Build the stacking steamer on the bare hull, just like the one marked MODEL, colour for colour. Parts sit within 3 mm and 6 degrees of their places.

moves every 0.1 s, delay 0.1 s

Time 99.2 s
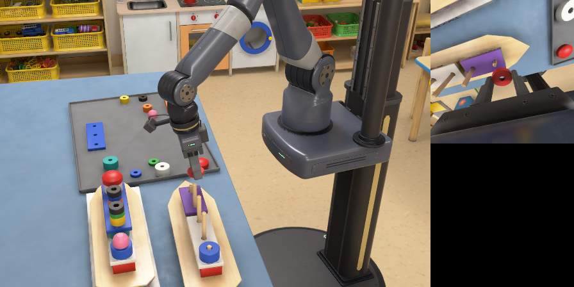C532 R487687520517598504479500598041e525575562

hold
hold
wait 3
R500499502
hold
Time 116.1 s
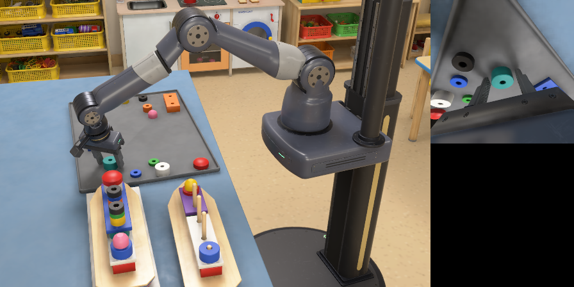C532 R423715574511594533405500531046e484613575

hold
hold
hold
R501494501
R501485501
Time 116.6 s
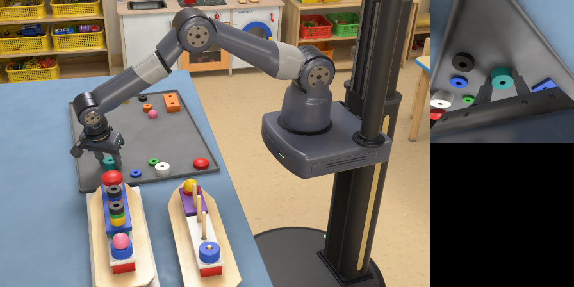C532 R423714574511594533405500531043e484612575

R501473500
R501462500
R502456499
R504456497
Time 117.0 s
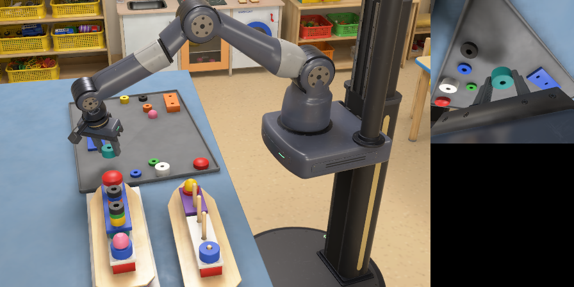C532 R423699574510594533405500531043e488604576

R507460492500499500500
R510464487500498500500
R515466480500498500500
R519469474500498499500
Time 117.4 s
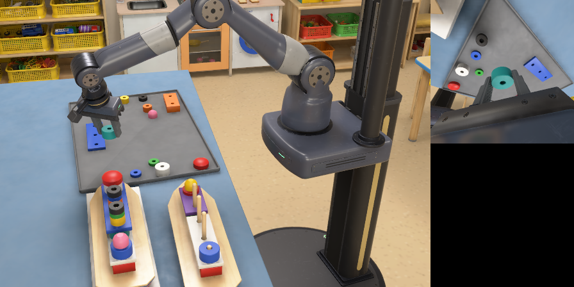C532 R427683568509594533404500529043e495595574

R523471468500498499500
R527474463500497500500
R530476458500497500500
R533479455500497500500
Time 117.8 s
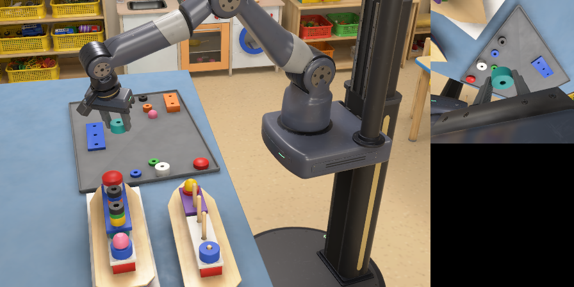C532 R440670549508594534403500524043e504587568

R534482452500496500500
R536485450500496500500
R537487449499496499500
R537489450499496499500
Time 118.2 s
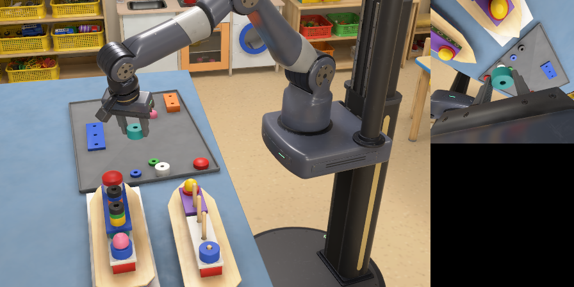C532 R453665530506594534402500519043e514584559

R536491451499496500500
R536492450500496500500
R536493449500496500500
R537495449499496500500
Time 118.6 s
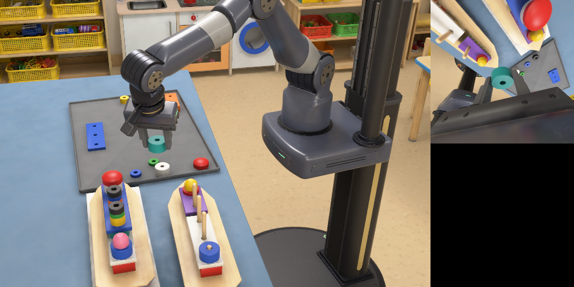C532 R469662507504594535401500513043e521585549

R536497451499496499500
R535500451500497499500
R533505454500497500500
R529510461
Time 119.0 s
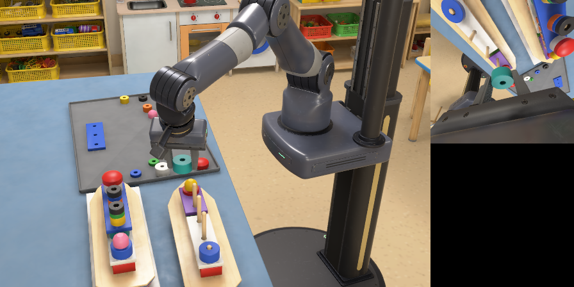C532 R485662486502594535400500507043e527593537

R523515469499498500500
R518520476
R511521485
R505517494
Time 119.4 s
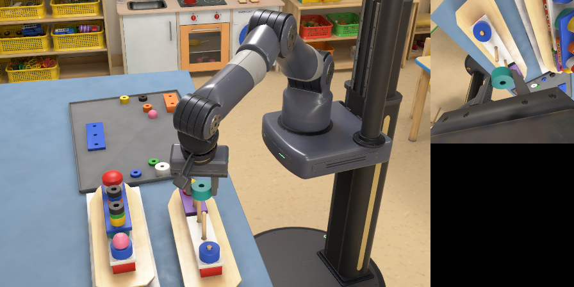C532 R493670475502594535400500505043e529601529

R502511499
hold
hold
hold
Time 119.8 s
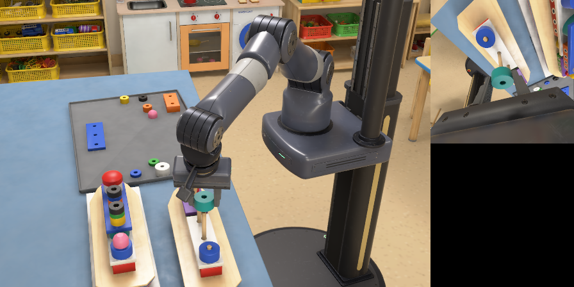C532 R493673474502594534400500505043e529602528

hold
hold
R500499502
R500499503
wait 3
R501500501
R500501500
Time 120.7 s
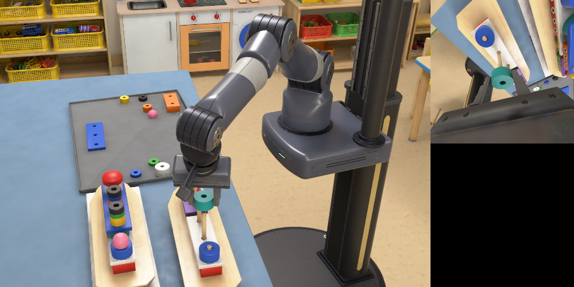C532 R493673474502594534400500506043e529601529

R500503500
R500505501
R501506501
R501506501
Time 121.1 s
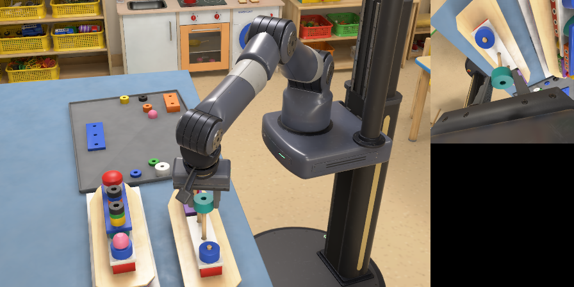C532 R493675474502594534400500505043e529602528

R501507501
R500507501
R500509501
R500513501
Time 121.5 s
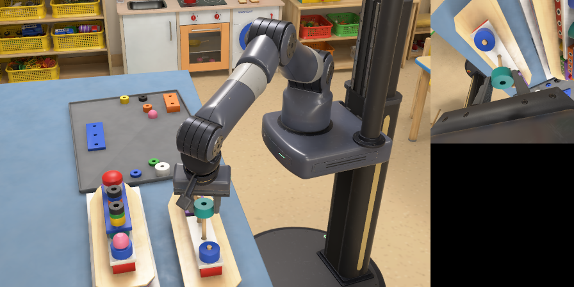C532 R493679474502594534400500505043e529604527

R500520501
R501526502
R501527502
R500524501
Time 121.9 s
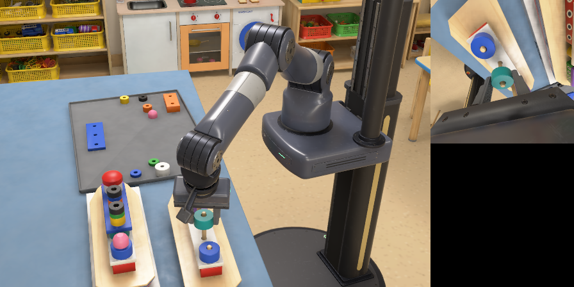C532 R493689474502594535400500506043e528607526

R500518501
R501510501
R501503501
hold
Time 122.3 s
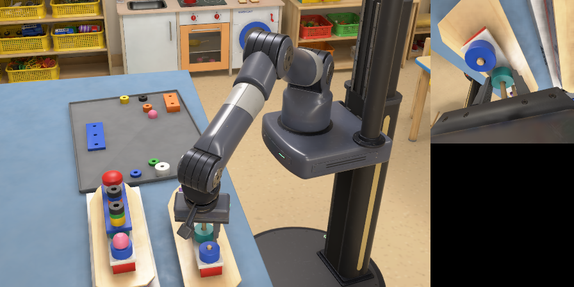C532 R493696474502594534400500506043e527610525

hold
R500499501500500500510
R500499501500500500509
hold
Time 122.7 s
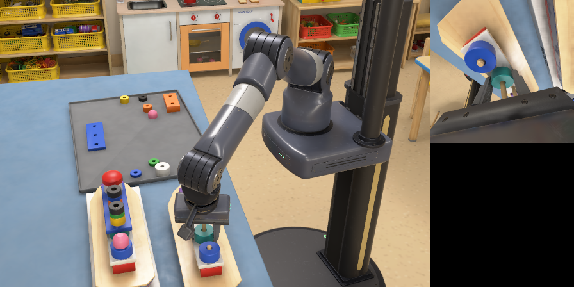C532 R493696474502594534400500506052e527610525

hold
R501498501
R501490501
R501480502
R500468506
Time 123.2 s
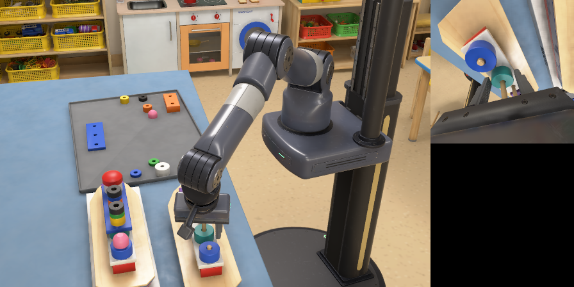C532 R493693474502594534400500506052e528608525

R499462512
R497467524500499500500
R495475536
R492485549500499500500
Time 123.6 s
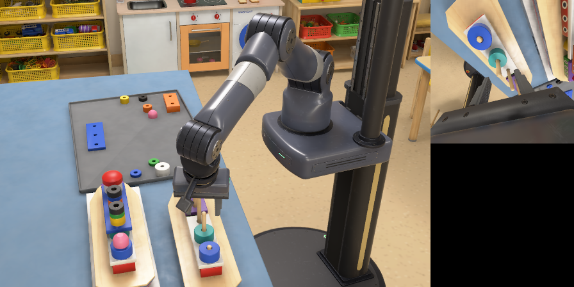C532 R492679481501594534400500505052e529595534

R491494557500498500500
R491500561501498500500
R490503563501498500500
R490505565500498500500
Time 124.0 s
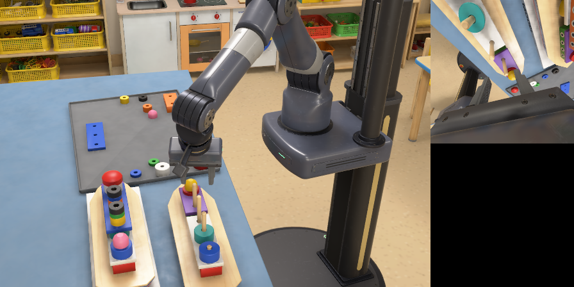C532 R487677506501594535400500502052e529581549

R490505566500497500503
R490504564500497500500
R489505565500497500500
R489505566501497500500
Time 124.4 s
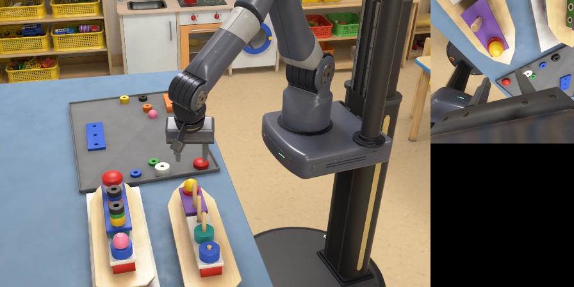C532 R483680534500594534400500498055e529572564

R490504564501497500500
R490504565500497500500
R490505565500497501500
R489505564501497501500
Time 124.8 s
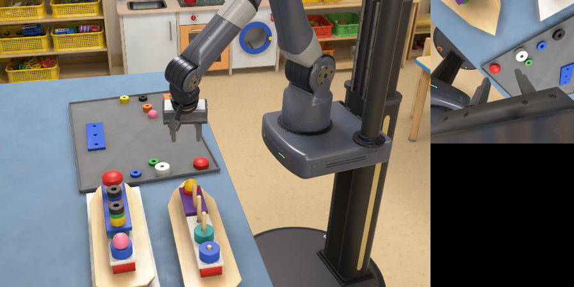C532 R478682562498594534400501493055e530567577

R489505565501497500500
R489505566501497500500
R489505566
R489505565501497501500
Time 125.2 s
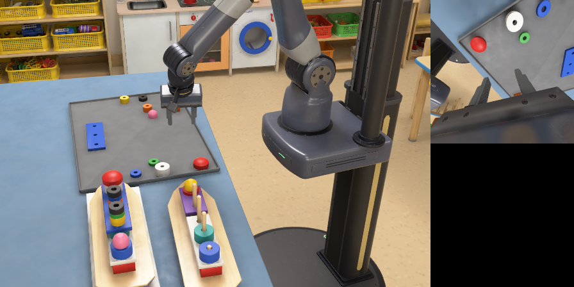C532 R473685590497594534401500489055e528566588

R488505566500497500500
R489504564500497500500
R488505565501497500500
R489505565
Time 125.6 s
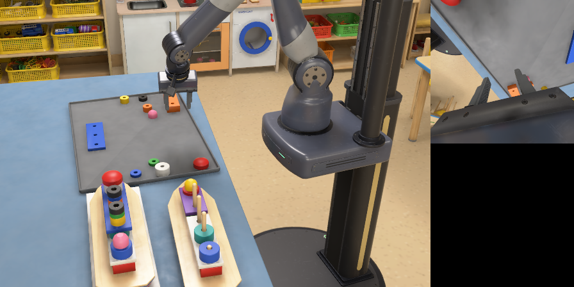C532 R468688621495594533401500484055e524567600

R488505566501498501500
R488505566501498501500
R489507565501498500500
R489510564501498500500
